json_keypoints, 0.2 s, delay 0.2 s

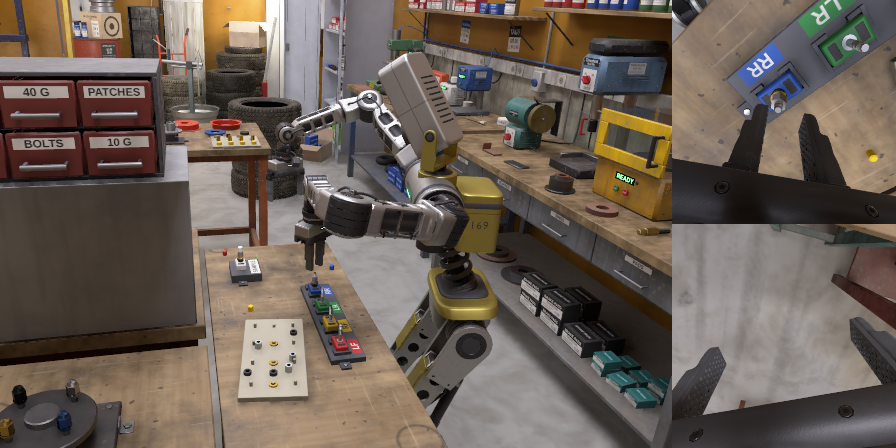R 478 -355 132, 0 0 -100, 75 66 0, 110. L 358 113 102, 0 -1 -100, 59 80 0, 29. Base. Camera 307 1503 757, 0 -93 -36, -100 -1 4
{"right": {"points": [477.9, -355.7, 251.5, 429.4, -398.5, 131.3, 526.8, -312.4, 131.7]}, "left": {"points": [358.1, 113.9, 222.4, 372.6, 132.6, 102.3, 343.7, 93.5, 102.6]}, "base": [0.0, 0.0, 0.000]}

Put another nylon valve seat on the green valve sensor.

{"right": {"points": [477.9, -355.4, 251.6, 429.5, -398.2, 131.4, 526.9, -312.1, 131.8]}, "left": {"points": [370.4, 177.5, 224.5, 379.2, 196.8, 104.4, 361.4, 156.9, 104.7]}}
